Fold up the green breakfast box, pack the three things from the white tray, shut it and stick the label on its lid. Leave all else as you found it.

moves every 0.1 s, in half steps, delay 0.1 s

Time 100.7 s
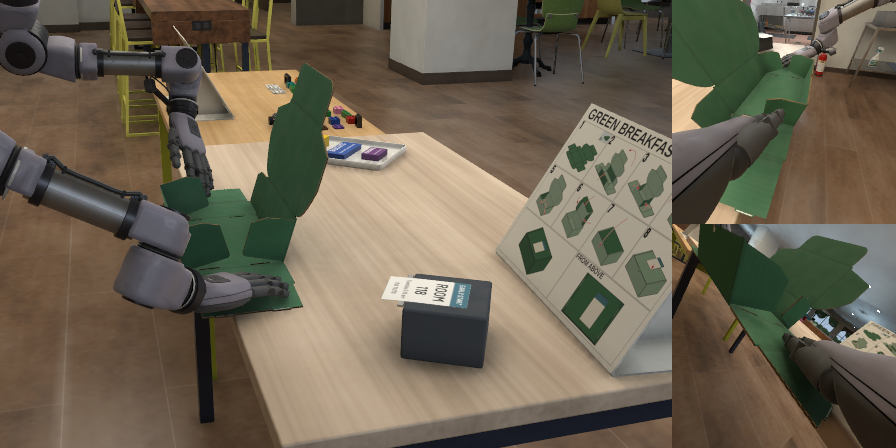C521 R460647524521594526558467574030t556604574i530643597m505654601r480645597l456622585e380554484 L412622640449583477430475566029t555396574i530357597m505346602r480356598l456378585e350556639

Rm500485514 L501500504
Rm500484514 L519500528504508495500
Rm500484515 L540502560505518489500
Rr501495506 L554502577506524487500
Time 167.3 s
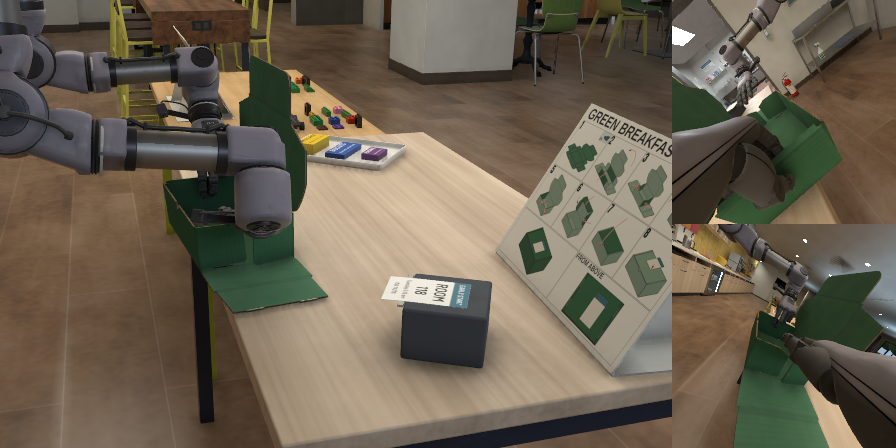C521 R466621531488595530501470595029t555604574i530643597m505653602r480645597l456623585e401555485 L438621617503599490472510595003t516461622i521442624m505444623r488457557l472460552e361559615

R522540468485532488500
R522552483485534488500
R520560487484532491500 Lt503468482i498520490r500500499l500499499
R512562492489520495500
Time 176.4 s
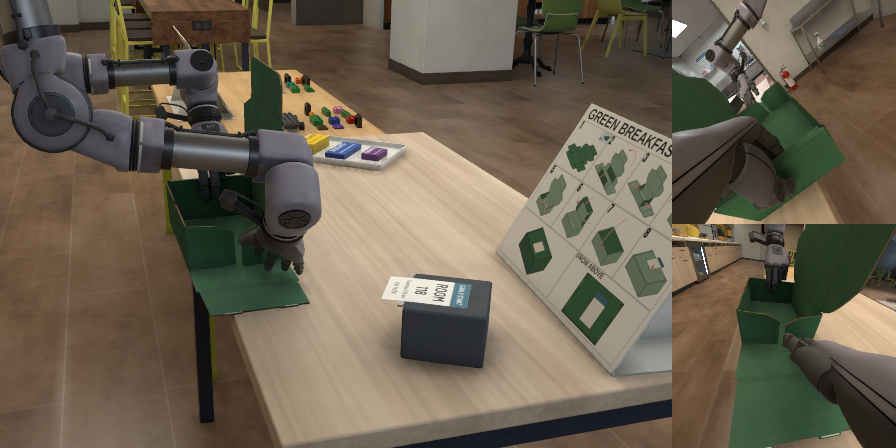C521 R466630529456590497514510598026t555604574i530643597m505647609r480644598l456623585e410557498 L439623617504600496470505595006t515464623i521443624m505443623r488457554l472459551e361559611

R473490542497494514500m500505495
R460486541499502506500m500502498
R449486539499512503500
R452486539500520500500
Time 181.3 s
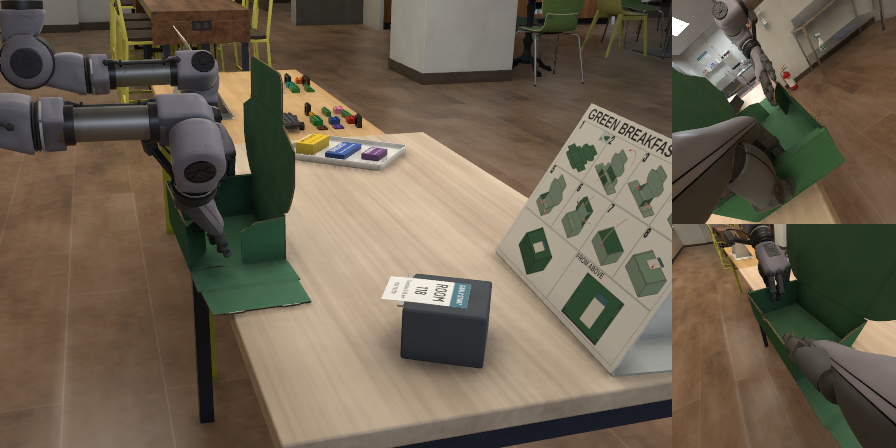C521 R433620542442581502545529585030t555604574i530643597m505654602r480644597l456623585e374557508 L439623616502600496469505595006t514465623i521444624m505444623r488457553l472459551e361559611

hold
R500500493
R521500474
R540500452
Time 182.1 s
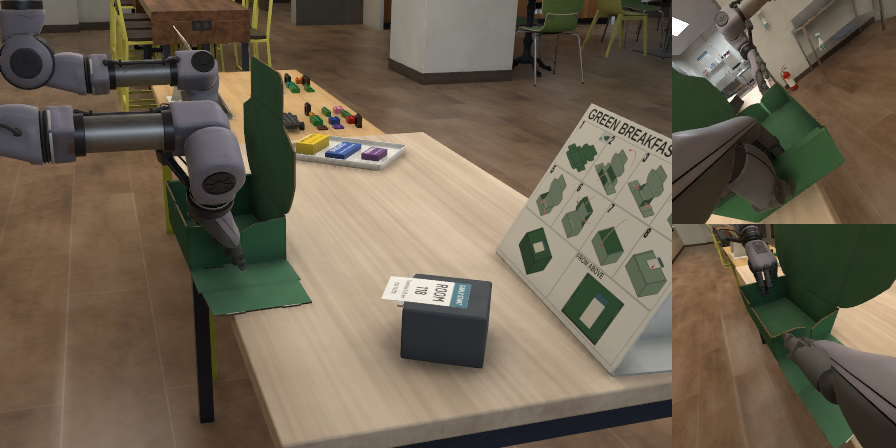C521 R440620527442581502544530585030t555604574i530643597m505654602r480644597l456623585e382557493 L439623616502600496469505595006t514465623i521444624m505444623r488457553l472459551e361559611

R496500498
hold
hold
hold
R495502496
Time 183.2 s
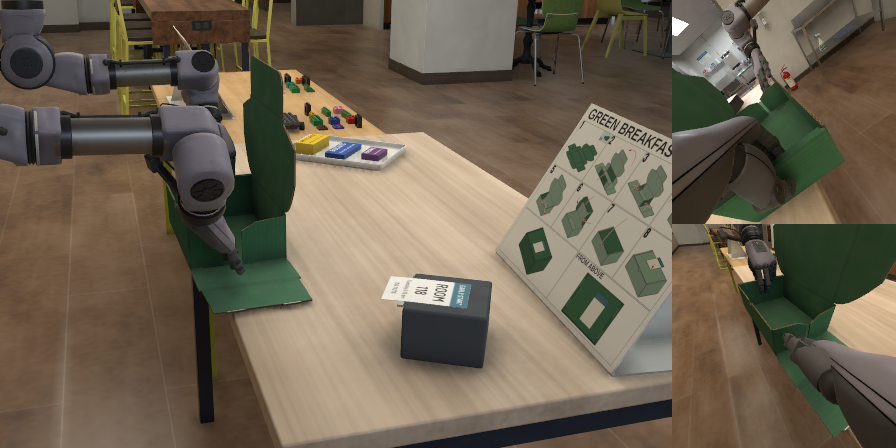C521 R438622525447585505548525584030t555604574i530643597m505654602r480644597l456623585e379555488 L439623616503600496469505595006t515465623i521444624m505444623r488457553l472459551e361559611

R456532455511514469500
R456532455511514469500
R457530457511512469500
R454532453511512469500
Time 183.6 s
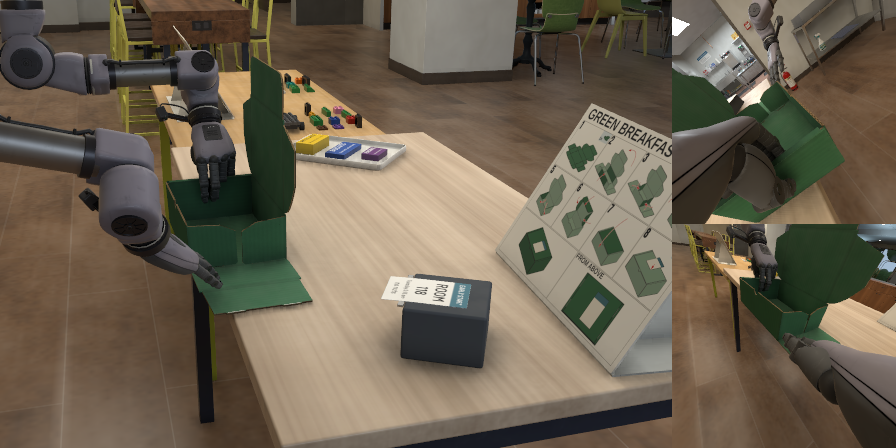C521 R430629516470594517560505580030t555604574i530643597m505654602r480644597l456623585e365545473 L439623616502600495469505595006t515465623i521444624m505444623r488457553l472459551e362559611

R454534456512514471500
R457532457512514471500
R459534457510512472500
R475550466511510476500
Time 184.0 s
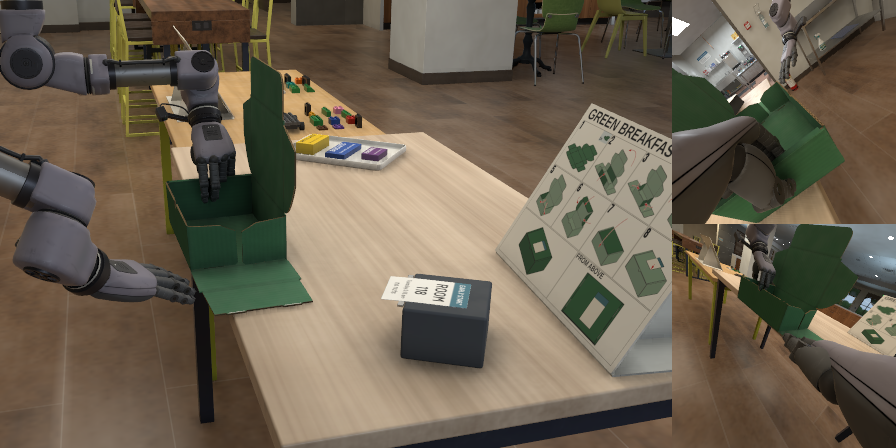C521 R422636508494596527566484573030t555604574i530643597m505654602r480644597l456623585e358535463 L439623616502600495469505595006t515465623i521444624m505444623r488457553l472459551e361559611

R496566479511508481500
R517568496512506485500
R528564506511502488500
R535540513507500493500
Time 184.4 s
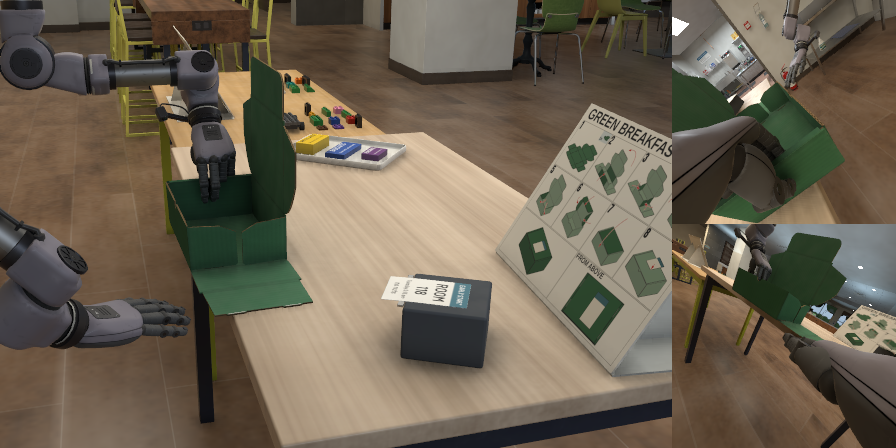C521 R423650505509593535567469567030t555604574i530643597m505654602r480644597l456623585e365540465 L439623616502600496469505595006t515465623i521444624m505444623r488457553l472459551e361559611

R537516516
R537506516
R536500517
R523484509
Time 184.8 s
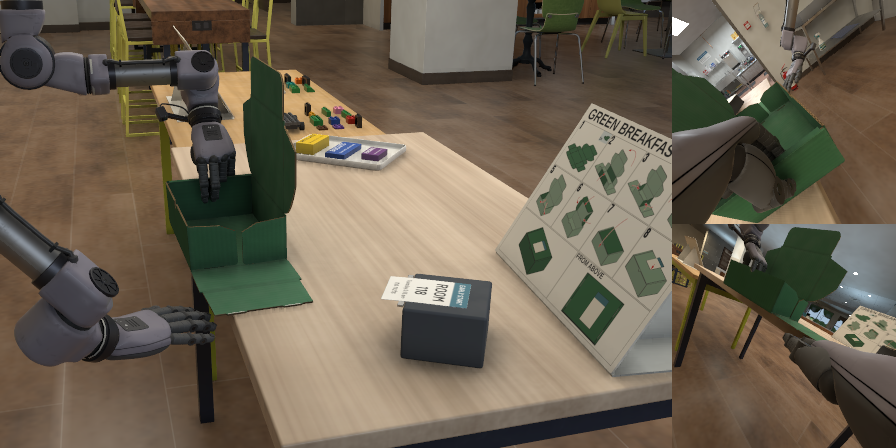C521 R433654509511592537566466567030t555604574i530643597m505654602r480644597l456623585e374547472 L439623616502600496469505595006t515465623i521444624m505444623r488457553l472459551e361559611

R507464500
R498452494500496500500
R501446494500490500500
R507442493500480500500
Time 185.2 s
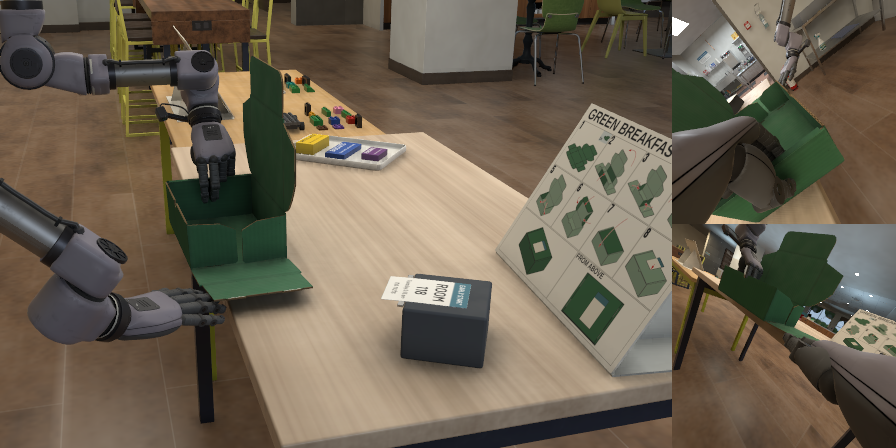C521 R436646510510592537565466568030t555604574i530643597m505653602r480644597l456623585e371545469 L439623616502600496469505595006t515465623i521444624m505444623r488457553l472459551e361559611

R511438495500470500500
R513442498500464500500
R516448502500462500500
R516452509500462500500 Lt502488497
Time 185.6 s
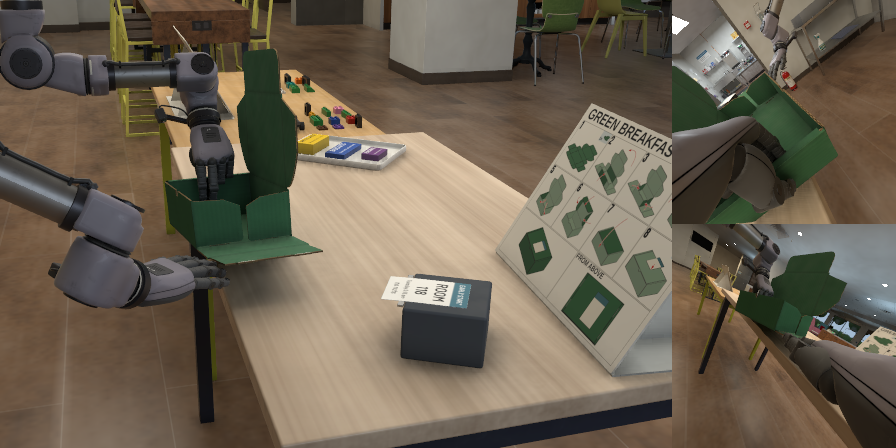C521 R438633510501593538547466581030t555604574i530643597m505654602r480644597l456623585e372540461 L437625616501600495469505595006t514465623i521444624m505444623r488457553l472459551e361559612

R514454522501462502500
R511458531501464502500 Li500502499
R509460539500466500500
R503466555500470500500 Lt501490497i500503499
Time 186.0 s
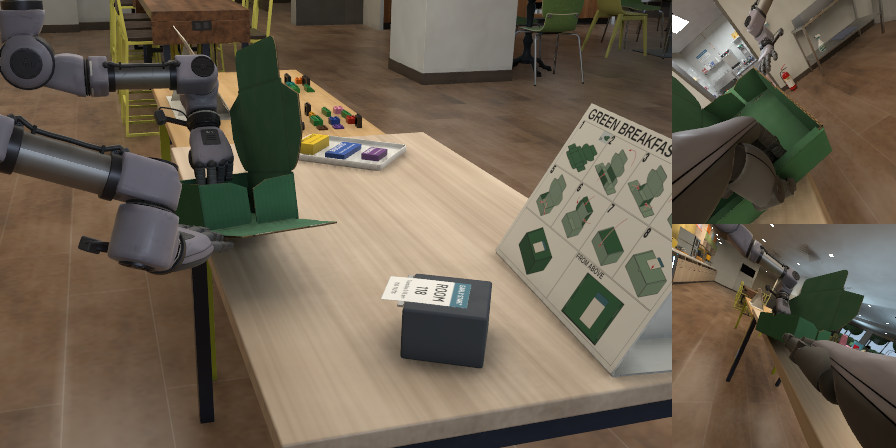C521 R441623516490592537522466591030t555604574i530643597m505654602r480644598l456623585e378540460 L437626616500600495469505595006t515465623i521443624m505444623r488457554l472459551e362559612

R496474565500476500500l500500499 Lt501488497i500504499m500502500
R494484545501486502500l500501499
R499496510
R509512463500502500500 Lt501489496m500503499
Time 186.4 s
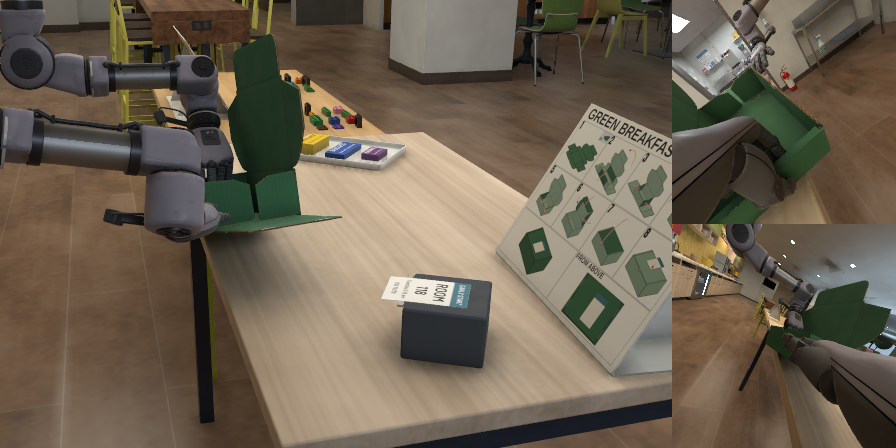C521 R440618527484592535508466594030t555604574i530643597m505654602r480644598l456622585e379546468 L437626616500600495468505595006t515464624i521442624m505444623r488457554l472459551e362559612

R518526426500506500500 Lm500502499
R524536410500508500500
R525542408500506500500
R525538411500506500500
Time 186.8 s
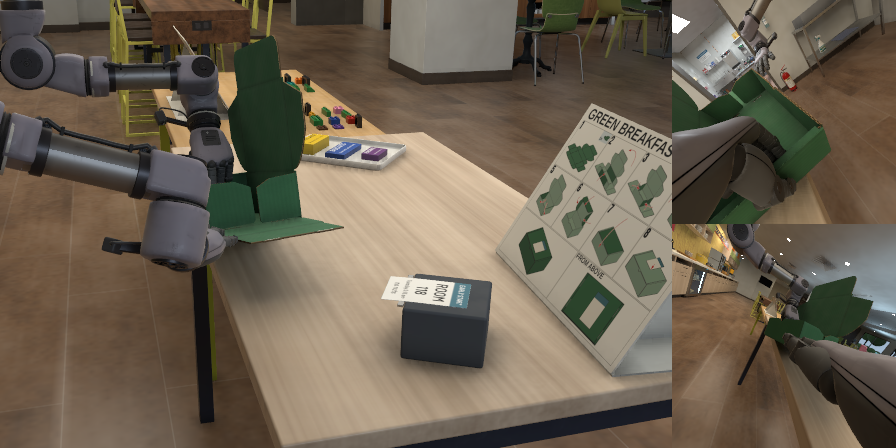C521 R444624511486592536512466593030t555604574i530643597m505654602r480644598l455624583e385543461 L437626615500600495468505595006t515465624i521443624m505445623r488457554l472459551e362559612

R527532407
R528522409
R529512411
R519504439
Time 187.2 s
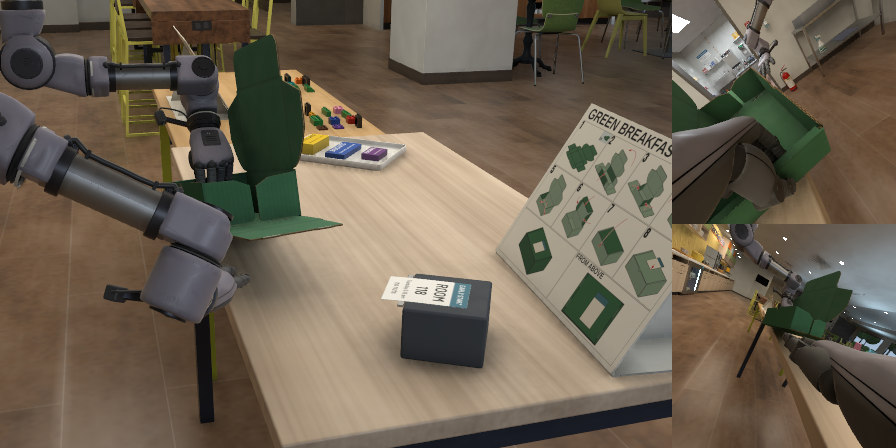C521 R451630492487592537514465593030t555604574i530643597m505654602r480644598l455624584e396541458 L437626616500600495468505595006t515465624i521443624m505445623r488457554l472459551e362559612

R506502477
hold
hold
hold
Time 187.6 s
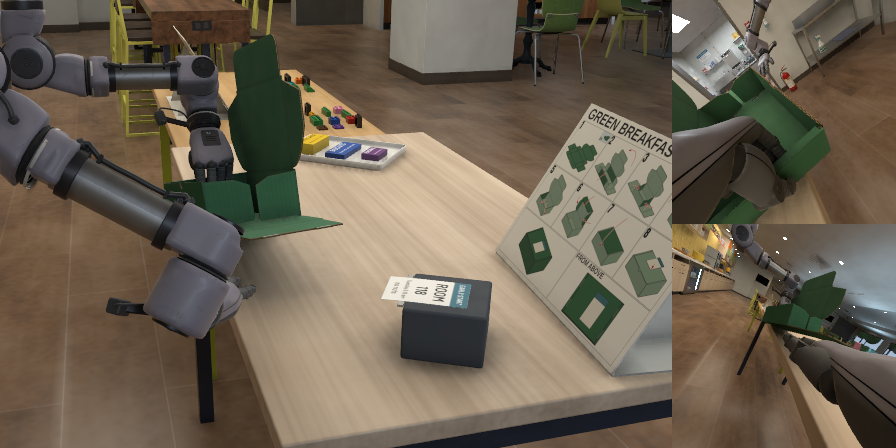C521 R452630487487592536514466593030t555604574i530643597m505654602r480644598l455624584e401540458 L437626616500600494468505595006t515465624i521443624m505445623r488457555l472459551e362559612

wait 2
R502500499
hold
R500500500
hold
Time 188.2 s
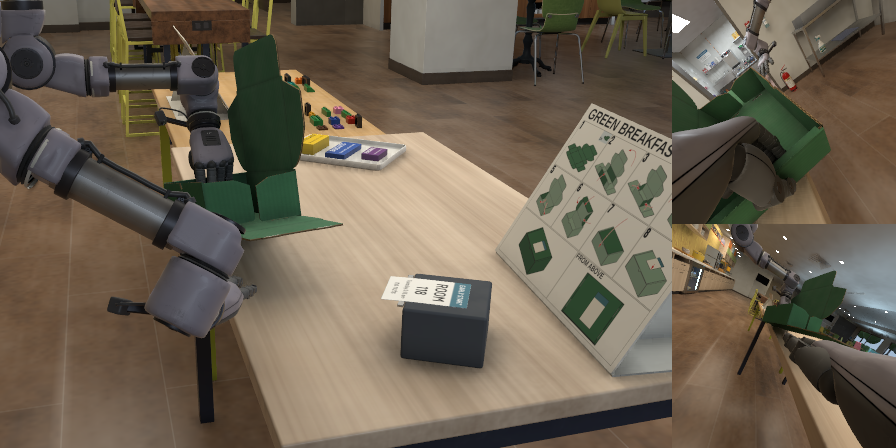C521 R453630487487592536514466593030t555604574i530643597m505654602r480644598l455624584e401540458 L437626616500600494468505595006t515465624i521443624m505445623r488457555l472459551e362559612

hold
R513524513500514500500
R526546528500528500500
R521544542500528500500
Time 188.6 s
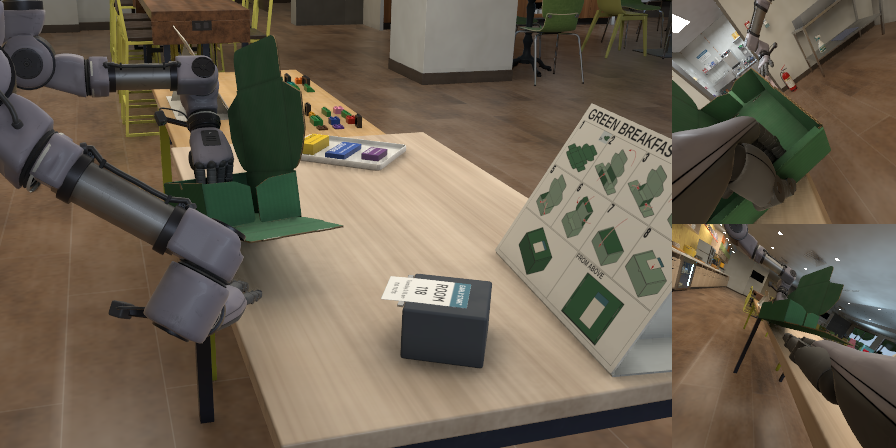C521 R455634489489592537521466592030t555604574i530643597m505654602r480644598l455624584e402541460 L437626615500600495468505595006t515465624i521443624m505445623r488457555l472459551e362559612

R510532544500524500500 Lt500491497i500503499m500501500
R501522548499522498500 L497504495497498499500t500497499i500501500
R492516553499520498500 L497500495494496499500t500501500i500499500m500499500r500500501
R488514554500518500500 L498498497494496499500r500501500
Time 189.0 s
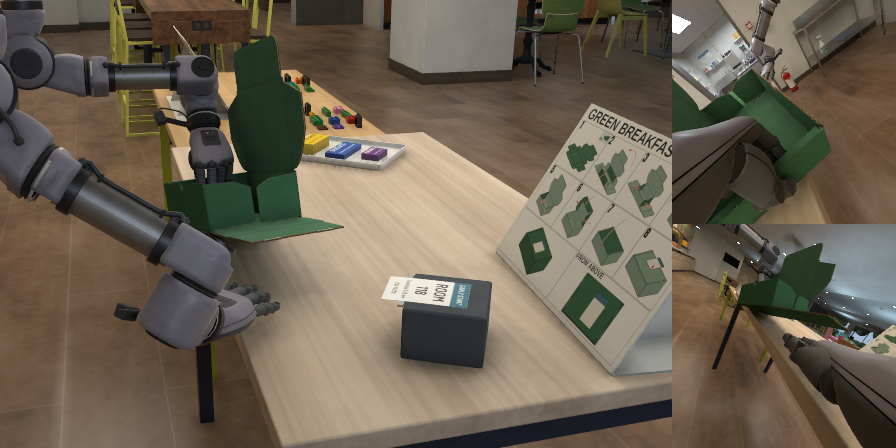C521 R457640499496592538537466586030t555604574i530643597m505654602r480644598l455624584e399546466 L437625615500600494468506594007t514466624i521443624m505445623r488457555l472459551e362559612

R490512550500516500500 L501496497494496499500i500499500m500498500r500500499
R497506531 L501492497495494496500t500500499i500499500r500500499
L501492497495494496500t500501499i500497500m500497500
L501492497494496499500t500506500i501492501m500492501r500500503l500501502
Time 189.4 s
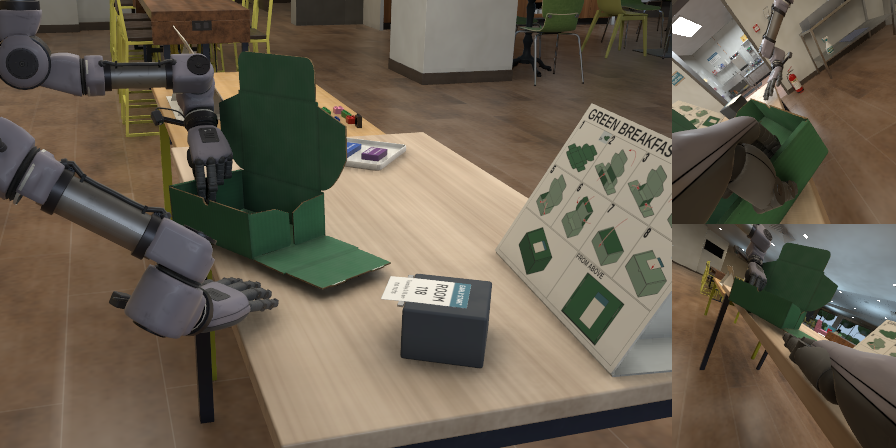C521 R456642508499592538545466583030t555604574i530643597m505654602r480644598l455624584e392549470 L437624615502600490464510593012t514469624i522441624m505443623r488457554l472459551e360559613

L503492498496496498500t500508501i501489501m500490502r500501506l500501504
L502492499495496496500i501492501m500492502r500503509l500501504
L501492497495496496500t501503500i500497500m500495501l500501505
L502490499496496498500r500501505
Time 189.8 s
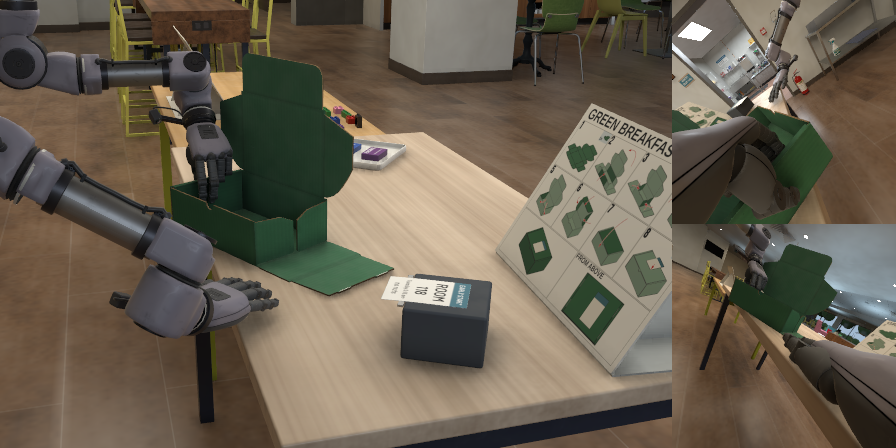C521 R456642508499592538545466583030t555604574i530643597m505654602r480644598l455624584e392549470 L437622614504599487462514591029t514476624i523430625m505433625r489459562l472461555e358559614

L502492499496496498500r500501503l500501503
L502496499l500501502
hold
hold
hold
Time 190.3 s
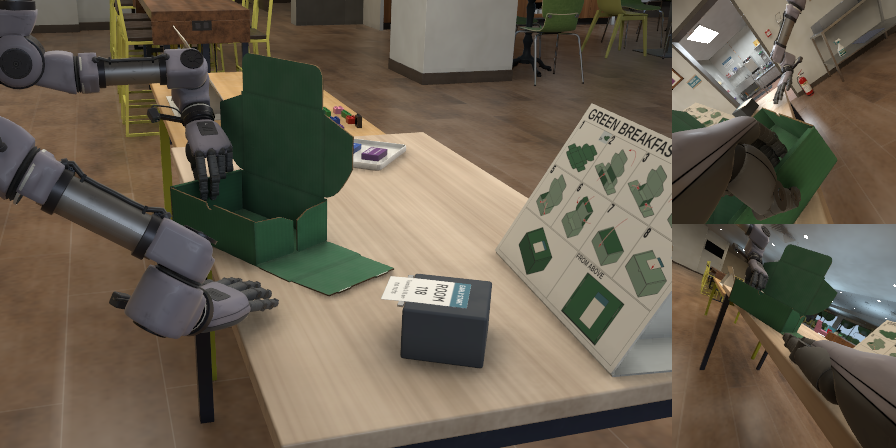C521 R456642508499592538545466583030t555604574i530643597m505654602r480644598l455624584e392549470 L438621614506599485460516590030t515476624i522431625m505431625r489460566l473462559e356559615

hold
hold
L502500499
R501502502 L503500501
L503500501
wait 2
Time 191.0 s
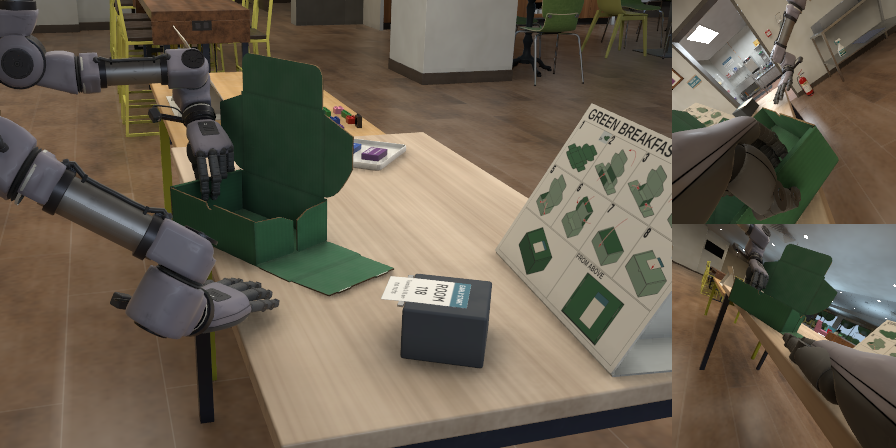C521 R456642508499592538545466583030t555604574i530643597m505654602r480644598l455624584e393549470 L438621614506599485460516590030t515476624i522431625m505431625r489460566l473462559e357559615

hold
L498502501t500497500i500503500m500504500
L498502504t500496500i500504500
Lm500504500
L497500502t500497500i500504500m500504500
L497502502t500497500i500504500m500504500
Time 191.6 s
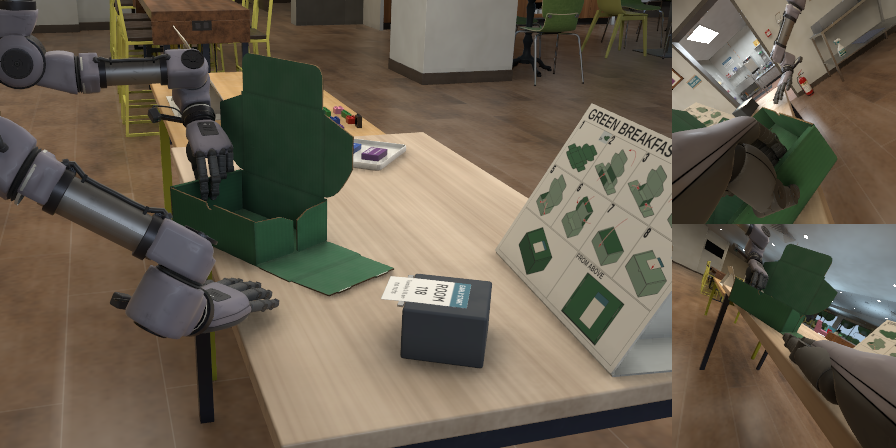C521 R456642508499592538545466583030t555604574i530643597m505654602r480644598l455624584e393549470 L438621614506599485460516590023t515473624i522434625m505435625r489460566l473462559e357559615

Lt500497500i500504500m500504500
L498500501t500497500i500504500m500504500
L501500502500504500500t500497500i500504500m500504500
L503500501500510500500t499496500i500504500m500505500
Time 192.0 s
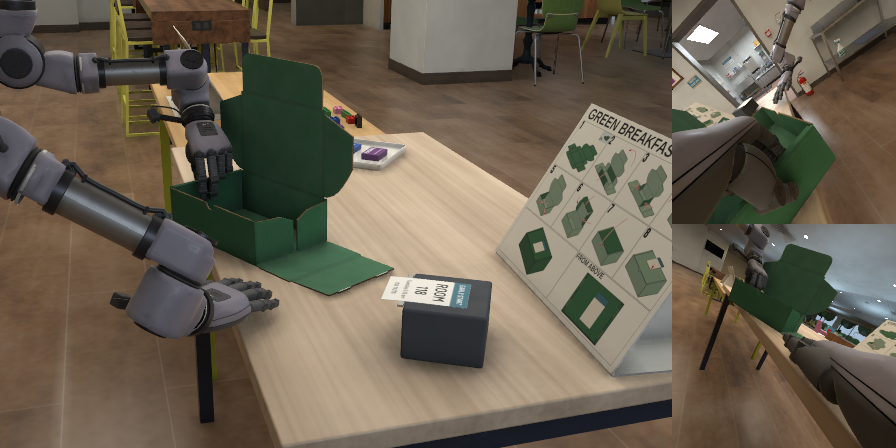C521 R456642508499592538545466583030t555604574i530643597m505654602r480644598l455624584e393549470 L437621615506599485460516590015t516470624i522439625m505440625r489460566l473462559e356559615

L504500502500512500500t499501500i500504500m500505500
L506500501501512502500i500499500m500505500
L503500501501512502500i500499500m500505500
L503500501500512500500t501489497i500505498m500503498
